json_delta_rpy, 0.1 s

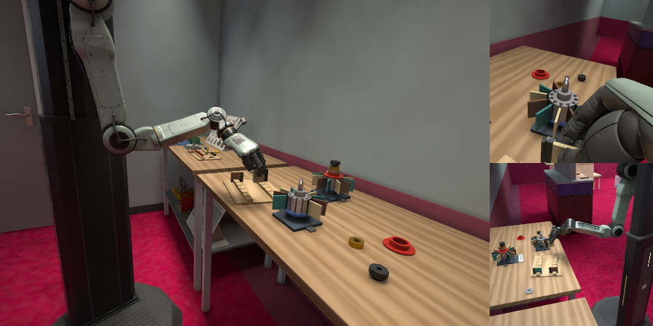R 392 426 132, 25 40 -88, 93 -34 12, 0, tips 19 46 149, 31 65 151, 9 66 150, -14 52 67. Base. Camera 923 -236 372, -66 71 -24, 73 69 6

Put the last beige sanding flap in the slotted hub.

{"arm": {"position": {"x": 20.7, "y": -8.5, "z": 5.6}, "rotation": {"roll": 0.1, "pitch": 0.0, "yaw": 1.2}}}
